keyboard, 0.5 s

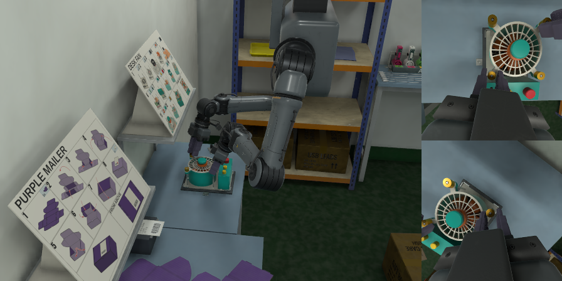R -81 1030 1635, -30 93 -23, -61 0 80, 23. L 10 1030 1499, -36 93 11, 30 0 96, 23. Base. Camera 1134, 0 51 86, 100 0 0

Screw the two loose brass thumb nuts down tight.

R> d15 x1
